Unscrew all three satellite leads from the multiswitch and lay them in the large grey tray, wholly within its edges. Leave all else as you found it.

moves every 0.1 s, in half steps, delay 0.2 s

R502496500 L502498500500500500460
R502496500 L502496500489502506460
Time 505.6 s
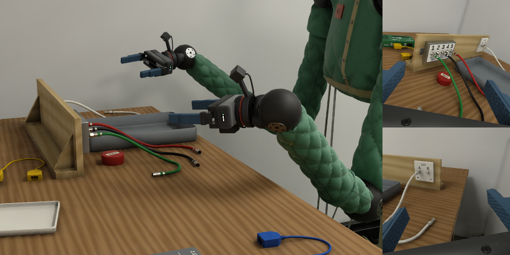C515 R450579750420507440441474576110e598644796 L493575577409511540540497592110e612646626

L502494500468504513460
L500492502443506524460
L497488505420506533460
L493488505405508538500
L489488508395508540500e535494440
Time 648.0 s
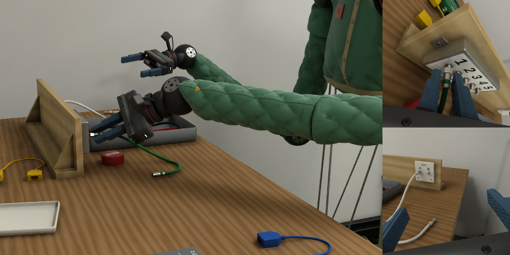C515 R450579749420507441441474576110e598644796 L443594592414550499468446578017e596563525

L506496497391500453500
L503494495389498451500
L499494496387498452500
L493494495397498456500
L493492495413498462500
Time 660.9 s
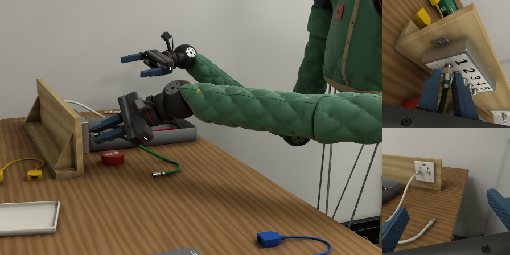C515 R450579749420507441441474576110e598645796 L443594592412547503470439573017e595560524

L506496497389500453500
L501496496389498451500
L497494496391498451500
L495492495399496456500
L493490495410496460500
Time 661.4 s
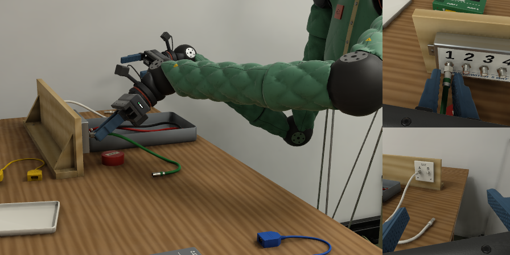C515 R450579749420507440441474576110e598645796 L443595591433554449465537586017e568547535

L496492499443496475500
hold
hold
L504498499500500500500
L502500500500500500483
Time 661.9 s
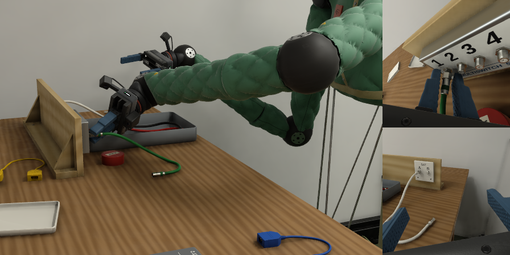C515 R450579750420507440441474576110e598645796 L442593590445534424478582553017e556543543

L500500500509500503500
L500500500522500509500
L500502502550502522500
L501502504579500534500
L501502504598500541500e585538449
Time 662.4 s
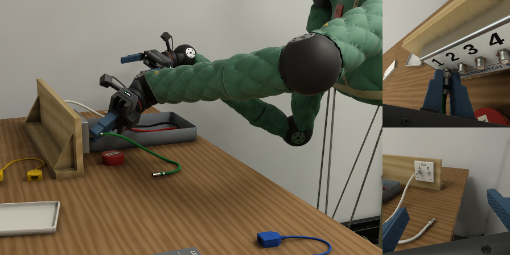C515 R450579750420507440441474576110e598645796 L442594590444540428475575561011e560545540

L501502504604500544500
L499502506609498547500
L499500506609496545500
L501498506604496542500
L501496506600498540500e585556484
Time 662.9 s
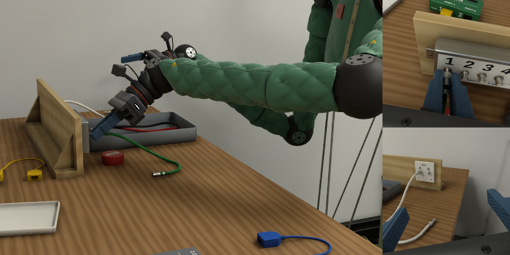C515 R450579749420507440441474576110e598644796 L441594591422559478463486592011e587556526

L503496506581498533500e564548494
L505496507561498524500
L507496507534498511500
hold
L507498505504500499500
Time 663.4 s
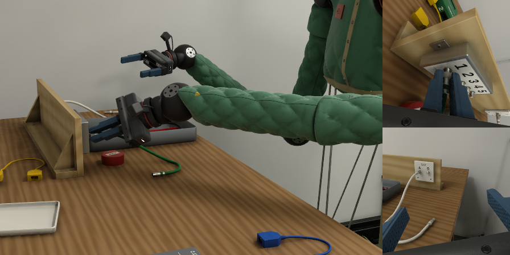C515 R449579750420507441441474576110e598644797 L441594592407535514478420556010e603568524

hold
L507498505500500500510
L507498505498500498507
L509498505493500495500
L507496503476500490500
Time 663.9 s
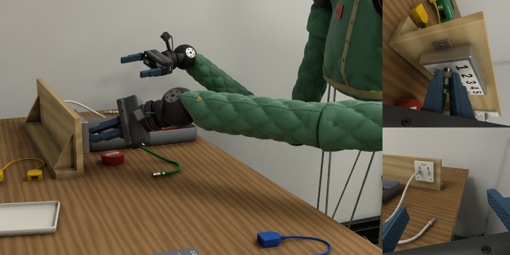C515 R450579749420507440441474576110e598644796 L441594592407534514478418553014e603568524

L507498503455500483500
L505498503429498473500
L506500501409498464500
L506498501396498458500
L506498497389498455500
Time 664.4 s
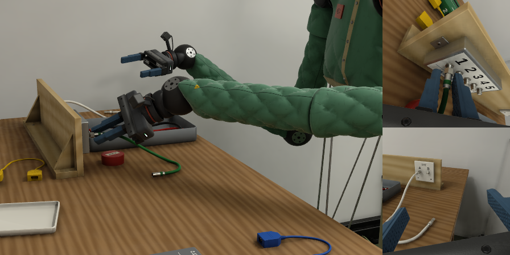C515 R450579750420507441441474576110e598644796 L443594592414550497467449580017e592557524

L501496496389498451500
L499494494388498450500
L495492495397498452500
L493492497404496457500
L495492497432496471500
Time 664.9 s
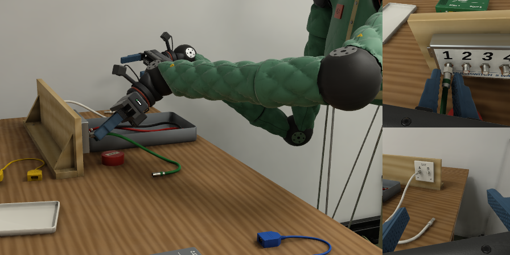C515 R449579749420507440441474576110e598644796 L443595591436551442468551580017e564545537

L500494500469496487500
hold
hold
L502498500502500500483
L500498500511500504500
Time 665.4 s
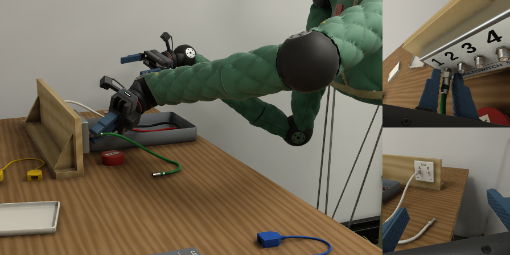C515 R450579750420507440441474576110e598644796 L442594590445534424478582553017e556542543

L500500502524500510500
L500500502552502522500
L499502504581502533500e566530457
L499502504598500541500
L499502504607498545500
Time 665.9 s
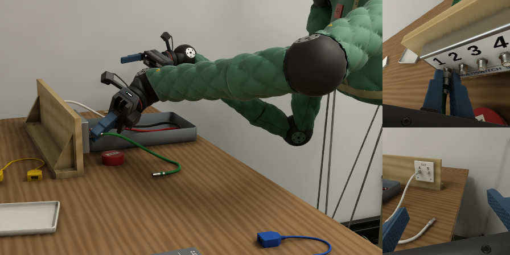C515 R450579750420507440441474576110e598644796 L442594590440548435470562573011e565546537

L499500504609498547500
L499498506609496545500
L499498506602496542500
L501496506596498539500e581554485
L503496506578498532500e560546494
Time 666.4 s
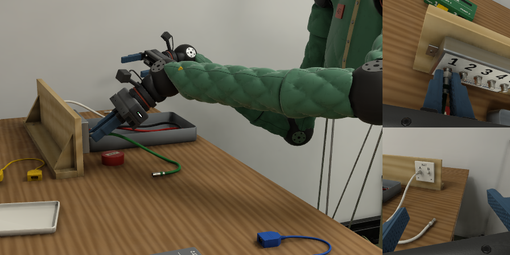C515 R450579749420507440441474576110e598644796 L441594592418556491465463586011e592558525

L505496505558498523500
L505496507532498511500
hold
L505498505502500500500
hold
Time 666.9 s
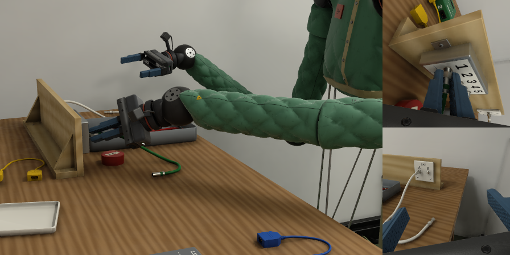C515 R449579750420507441441474576110e598644797 L441594592407535515478418553010e603567524

hold
L502496502500500500500
hold
hold
hold
L502496502
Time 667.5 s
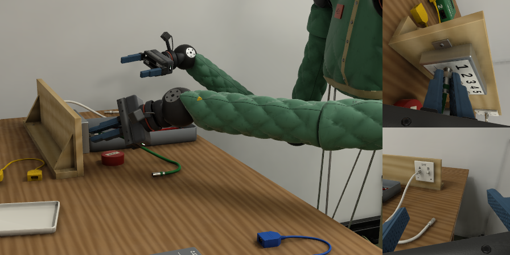C515 R450579749420507440441474576110e598644796 L441594592407534515478418553010e603567524

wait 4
L505496503496500499510
L509498505489500496507
L511498504469498487500
L509498505448498480500
L507498503422498470500
L506502501403498463500
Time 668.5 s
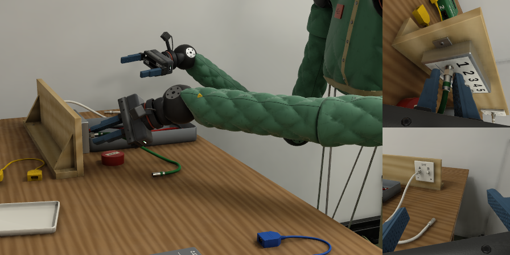C515 R450579749420507441441474576110e598644796 L442594592409542508473428565017e599561523

L504498499394498457500
L504498497391498453500
L501494496389498451500
L499494494388498450500
L495492495397498452500
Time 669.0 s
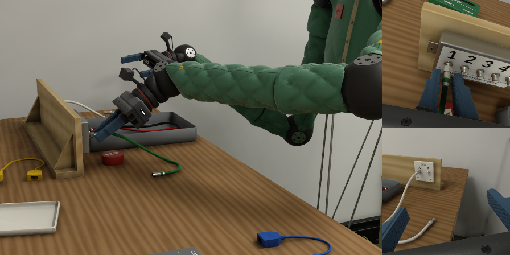C515 R449579749420507440441474576110e598644796 L443595591428557460462516591017e574548531

L493492495412496460500
L495492497445496475500
L500494500476498490500
hold
hold
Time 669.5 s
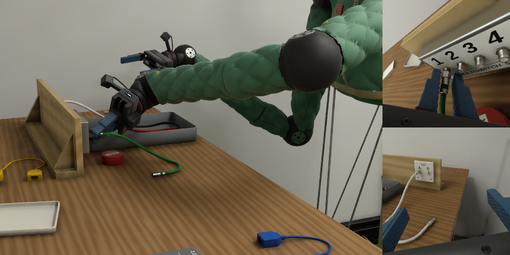C515 R449579750420507440441474576110e598644796 L442594590445535424478582553017e556541543

hold
hold
L500498502511500504483
L500498502524500510500
L502500500552500522500
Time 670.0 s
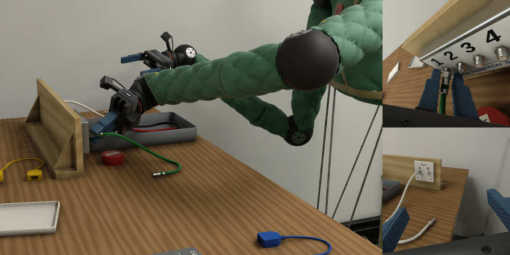C515 R450579750420507440441474576110e598644796 L442594590445535424478582554017e556542543

L502502502581500533500e566530457
L501504504598500541500
L501500506604498544500
L499500506611498547500
L501498506607498545500
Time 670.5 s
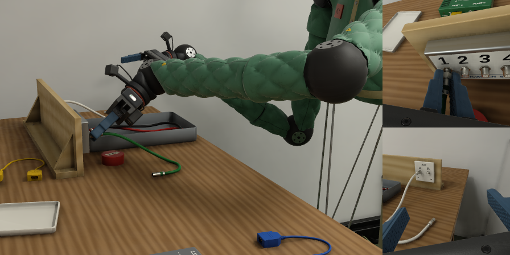C515 R450579749420507440441474576110e598644796 L441594591432558456464526590011e575549530

L501496506600498542500
L503496508596496539500e581554485
L505494507578496532500e560548494
L507496507556498521500e541548503
L507496507532500511500
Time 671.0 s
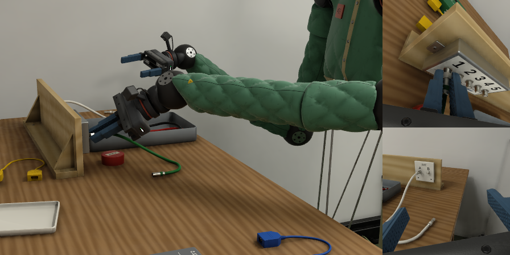C515 R450579749420507440441474576110e598644797 L441594592410544507473432568010e599562523

hold
hold
hold
L502496502500500500500
hold
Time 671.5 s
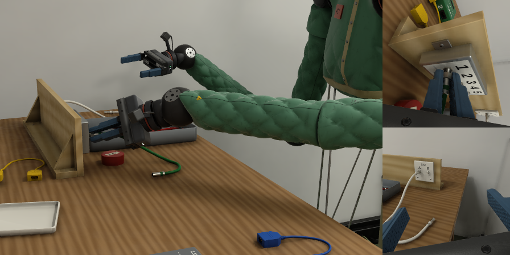C515 R450579750420507440441474576110e598644797 L441594592407535515478418553010e603567524

hold
hold
L502496502
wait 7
L505496503496500499510
L509498505489500496507
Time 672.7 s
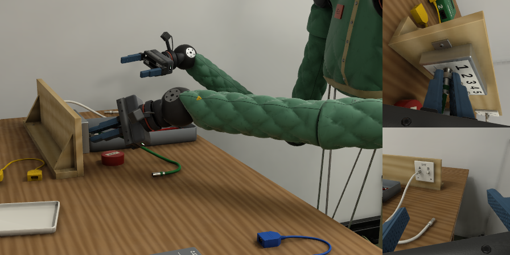C515 R450579749420507440441474576110e598644796 L441594592407535515478418553010e603567524

L513498506470498489500
L511498504446498481500
L507498503424498470500
L506500501405498463500
L506500499394498457500
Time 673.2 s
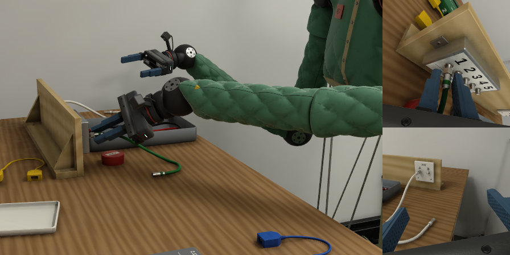C515 R450579749420507441441474576110e598644796 L443594592413549498468446578017e595558523

L504498497389498453500
L501496496386498450500
L499494494388498450500
L495492495397496452500
L493492495412496460500
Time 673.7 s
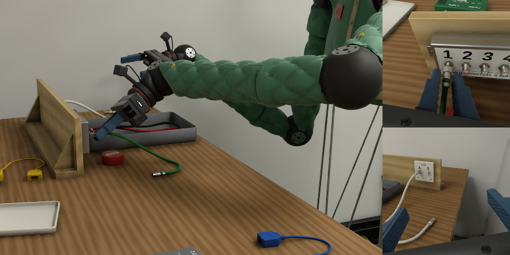C515 R450579749420507440441474576110e598644796 L443595591435551444467547582017e567545534

L496492499445496475500
hold
L502496500
L504498497500500500500
L502498500500500500483
